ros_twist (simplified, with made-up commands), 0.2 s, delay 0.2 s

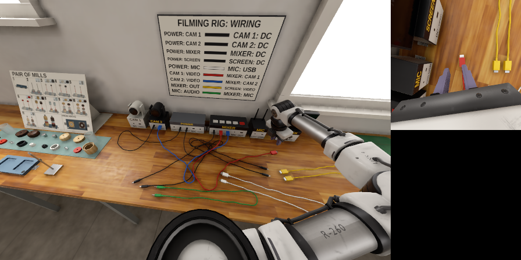R 746 -354 946, 14 -31 -94, -90 -44 1, 29. Base. Camera 251 10 1460, 71 8 -70, 12 -99 0

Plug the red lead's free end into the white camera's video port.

twist: {linear: {x: 0.000, y: -0.040, z: -0.072}, angular: {x: 0.02, y: 0.00, z: -0.18}}
gripper: {position: 0.029}
cmd_vel: {linear: {x: 0.000, y: 0.000}, angular: {z: 0.00}}
